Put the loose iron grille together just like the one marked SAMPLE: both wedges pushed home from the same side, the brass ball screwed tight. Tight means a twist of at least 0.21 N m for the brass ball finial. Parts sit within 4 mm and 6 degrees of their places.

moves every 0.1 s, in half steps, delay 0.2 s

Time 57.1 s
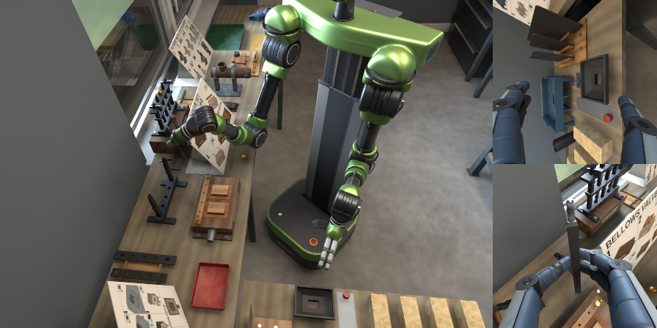C550 R414731473450571550571500571005t500489644i512511646m488511647e494752503 L553780366462556426518583554126t500575645i512426647m488426647e607763471

R487616435522446540500
R470604445514450539500
R459586456510458535500t500528484m500473484
R456568467505464532500
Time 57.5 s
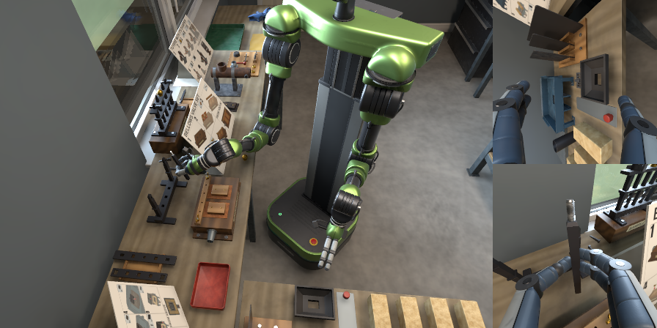C550 R415752458424549543546495588005t500489644i512511646m488511647e509760515 L553780366462556426518583554126t500575645i512426647m488426647e607763471

R463546476503472524500
R474530485502482516500
R485512494501490510500
hold
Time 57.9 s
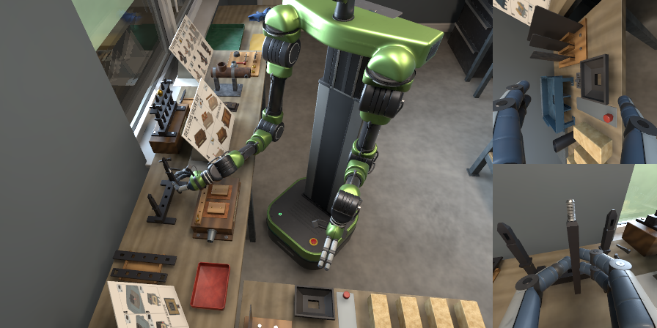C550 R408765450409531526526497597005t500489644i512511646m488511646e513762522 L553780366462556426518583554126t500575645i512426647m488426647e607763471

R498498502
hold
hold
hold
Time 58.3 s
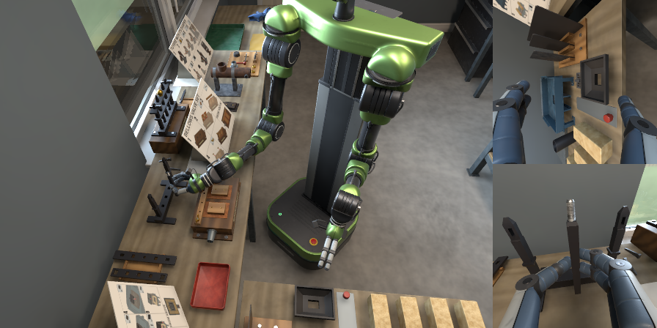C550 R406767449406527522522497598005t500489644i512511646m488511646e513762523 L553780366462556426518583553126t500575645i512426647m488426647e607763471

hold
R500498502
R500498504
hold
hold
R500498502
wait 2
R496498502
R488496503t500528485i500472484
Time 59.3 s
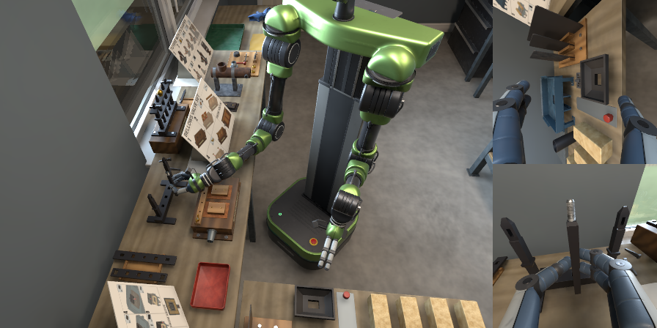C550 R406767450406527522522497598005t500489644i512511646m488511646e513762523 L553780366462556426518583554126t500575645i512426647m488426647e607763471

R476496505
R464496504
R456496505
R452498505
